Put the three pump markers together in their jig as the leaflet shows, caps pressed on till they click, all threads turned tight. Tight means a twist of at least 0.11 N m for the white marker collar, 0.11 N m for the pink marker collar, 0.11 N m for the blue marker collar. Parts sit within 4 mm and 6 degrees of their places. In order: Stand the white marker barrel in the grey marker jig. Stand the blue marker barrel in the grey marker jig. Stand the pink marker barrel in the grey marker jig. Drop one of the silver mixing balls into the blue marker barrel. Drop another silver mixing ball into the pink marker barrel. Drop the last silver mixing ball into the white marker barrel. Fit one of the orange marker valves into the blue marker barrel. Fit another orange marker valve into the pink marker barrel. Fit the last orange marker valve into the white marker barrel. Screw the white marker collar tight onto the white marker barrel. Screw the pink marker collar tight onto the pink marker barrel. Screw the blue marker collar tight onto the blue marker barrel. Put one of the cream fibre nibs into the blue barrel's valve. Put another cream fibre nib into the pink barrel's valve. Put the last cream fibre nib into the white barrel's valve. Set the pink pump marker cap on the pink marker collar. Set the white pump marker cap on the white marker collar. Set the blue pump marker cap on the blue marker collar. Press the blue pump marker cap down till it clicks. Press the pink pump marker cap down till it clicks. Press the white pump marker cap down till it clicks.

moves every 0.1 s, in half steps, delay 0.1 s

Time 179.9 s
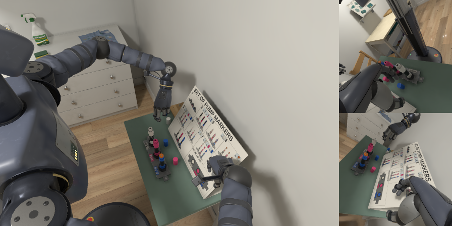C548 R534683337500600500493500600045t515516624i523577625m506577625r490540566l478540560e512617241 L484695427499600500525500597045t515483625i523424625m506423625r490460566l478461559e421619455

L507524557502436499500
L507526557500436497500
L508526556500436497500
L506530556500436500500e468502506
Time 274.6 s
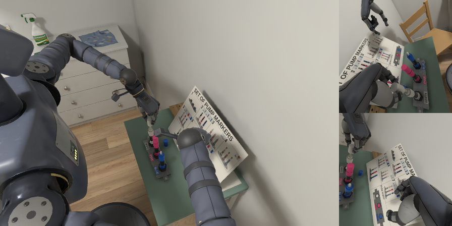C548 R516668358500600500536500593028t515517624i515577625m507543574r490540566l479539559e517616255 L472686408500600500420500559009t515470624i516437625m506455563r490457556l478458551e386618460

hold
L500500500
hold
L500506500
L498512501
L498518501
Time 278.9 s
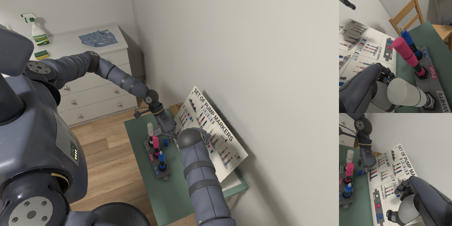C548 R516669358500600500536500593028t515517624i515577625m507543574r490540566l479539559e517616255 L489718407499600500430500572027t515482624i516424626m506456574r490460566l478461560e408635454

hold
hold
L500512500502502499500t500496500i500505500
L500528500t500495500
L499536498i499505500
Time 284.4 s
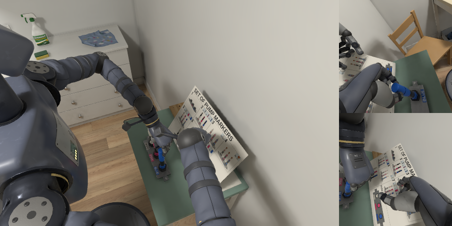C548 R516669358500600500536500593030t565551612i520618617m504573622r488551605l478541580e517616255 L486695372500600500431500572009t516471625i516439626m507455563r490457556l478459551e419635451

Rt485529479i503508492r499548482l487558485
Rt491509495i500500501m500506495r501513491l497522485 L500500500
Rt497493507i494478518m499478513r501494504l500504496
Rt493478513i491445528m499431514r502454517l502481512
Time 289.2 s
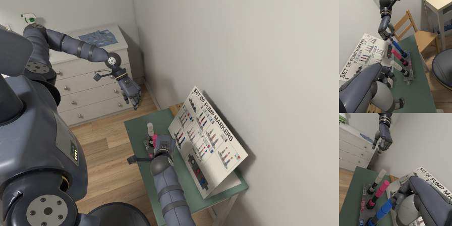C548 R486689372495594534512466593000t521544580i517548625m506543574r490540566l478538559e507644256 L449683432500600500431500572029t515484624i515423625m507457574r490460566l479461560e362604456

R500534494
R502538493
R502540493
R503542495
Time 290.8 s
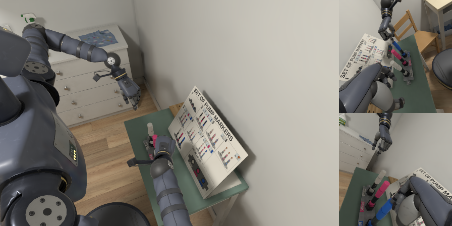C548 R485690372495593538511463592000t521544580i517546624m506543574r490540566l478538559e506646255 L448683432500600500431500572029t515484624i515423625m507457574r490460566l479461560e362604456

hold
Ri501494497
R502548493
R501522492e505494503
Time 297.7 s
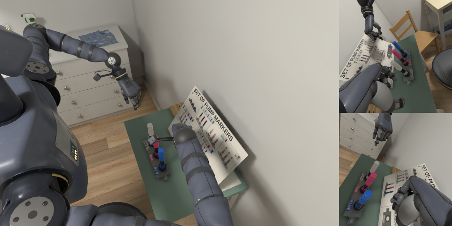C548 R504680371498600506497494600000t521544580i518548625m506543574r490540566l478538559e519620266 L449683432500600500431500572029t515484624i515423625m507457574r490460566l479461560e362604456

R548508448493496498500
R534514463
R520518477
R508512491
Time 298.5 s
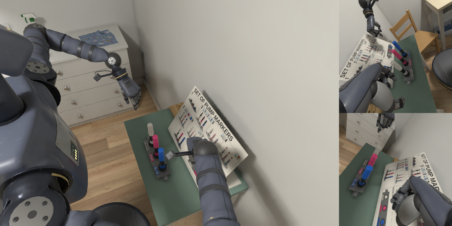C548 R516683358500600500493500600000t521544580i518548625m506543574r490540566l478538559e517618256 L449683432500600500431500572029t515484624i515423625m507457574r490460566l479461560e362604456

Rt500501508i499509502m500500504r500500501
Rt498492529i499527505m499501520r500498513l501499506
Rt495468543i499545503m498522542r499511539l500501527
Rt495449533i503549498m498555544r497547553l497525546
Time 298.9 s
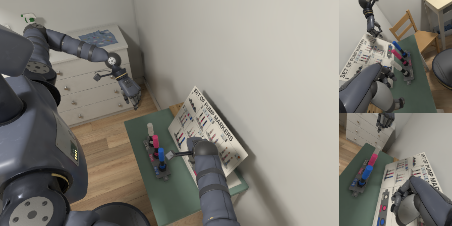C548 R516683358500600500493500600000t520541600i517563628m505543589r490538575l478537564e517618256 L449683432500600500431500572029t515484624i515423625m507457574r490460566l479461560e362604456

Rt497455513i502532495m499553527r498564539l493555538
Rt499473499i504516496m500535507r499547515l494557516
Rm500517500r500525499l499536498
Rt499495499r500510498l501516494
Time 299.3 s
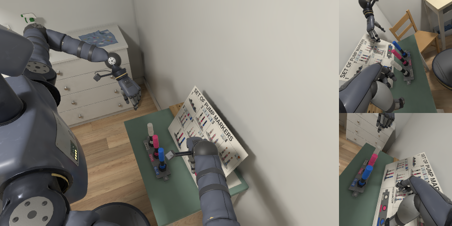C548 R516683358500600500493500600095t516491624i520602625m504599625r488598623l471592608e517618256 L449683432500600500431500572029t515484624i515423625m507457574r490460566l479461560e362604456

Rl500509495
Rl499506497
Rr500501500
hold
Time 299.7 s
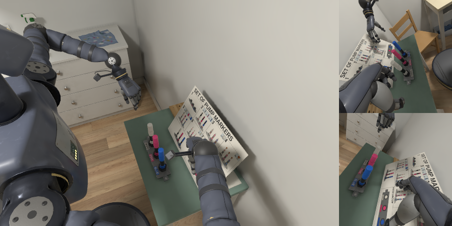C548 R516683358500600500493500600096t515488623i521604625m504606626r487606622l472605602e517618256 L449683432500600500431500572029t515484624i515423625m507457574r490460566l479461560e362604456

hold
hold
hold
hold
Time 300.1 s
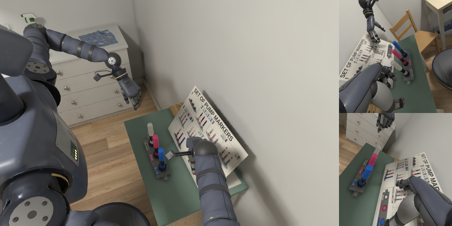C548 R516683358500600500493500600096t515488623i521604625m504606626r487607622l472605602e517618256 L449683432500600500431500572029t515484624i515423625m507457574r490460566l479461560e362604456

hold
hold
hold
hold
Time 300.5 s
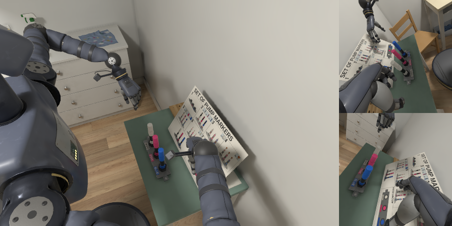C548 R516683358500600500493500600096t515488623i521604625m504606626r487607622l472605602e517618256 L449683432500600500431500572029t515484624i515423625m507457574r490460566l479461560e362604456

done
